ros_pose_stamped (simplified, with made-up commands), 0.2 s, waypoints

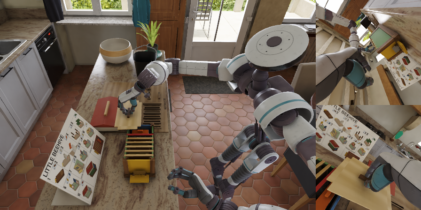R 749 -127 1156, 0 0 -100, 99 -12 0, 9, tips 21 42 153, 30 71 155, 6 73 154. L 575 342 1152, 96 -13 24, 15 99 -7, 26, tips 21 -35 153, 29 -81 154, 6 -81 155. Base. Camera 712 767 1986, -12 -74 -66, -99 14 2
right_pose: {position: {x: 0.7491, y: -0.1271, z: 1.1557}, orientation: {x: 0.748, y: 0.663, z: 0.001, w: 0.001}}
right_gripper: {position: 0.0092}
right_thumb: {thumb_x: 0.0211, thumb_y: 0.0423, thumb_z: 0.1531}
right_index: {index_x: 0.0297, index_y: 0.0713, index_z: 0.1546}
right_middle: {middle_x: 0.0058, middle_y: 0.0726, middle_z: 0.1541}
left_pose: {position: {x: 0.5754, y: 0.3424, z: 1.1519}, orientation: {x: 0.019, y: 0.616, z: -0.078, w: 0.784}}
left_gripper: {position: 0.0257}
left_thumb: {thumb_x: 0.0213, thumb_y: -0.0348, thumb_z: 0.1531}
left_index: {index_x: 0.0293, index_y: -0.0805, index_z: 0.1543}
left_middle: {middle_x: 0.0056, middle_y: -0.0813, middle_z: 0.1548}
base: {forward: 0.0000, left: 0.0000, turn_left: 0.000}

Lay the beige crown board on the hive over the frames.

right_pose: {position: {x: 0.7343, y: -0.0694, z: 1.1587}, orientation: {x: 0.750, y: 0.661, z: 0.000, w: -0.001}}
right_gripper: {position: 0.0000}
right_thumb: {thumb_x: 0.0232, thumb_y: 0.0568, thumb_z: 0.1487}
right_index: {index_x: 0.0293, index_y: 0.0615, index_z: 0.1510}
right_middle: {middle_x: 0.0060, middle_y: 0.0685, middle_z: 0.1523}
left_pose: {position: {x: 0.5759, y: 0.3420, z: 1.1530}, orientation: {x: 0.020, y: 0.615, z: -0.080, w: 0.785}}
left_gripper: {position: 0.0268}
left_thumb: {thumb_x: 0.0214, thumb_y: -0.0340, thumb_z: 0.1539}
left_index: {index_x: 0.0293, index_y: -0.0798, index_z: 0.1542}
left_middle: {middle_x: 0.0057, middle_y: -0.0812, middle_z: 0.1548}
base: {forward: 0.0001, left: 0.0006, turn_left: 0.001}
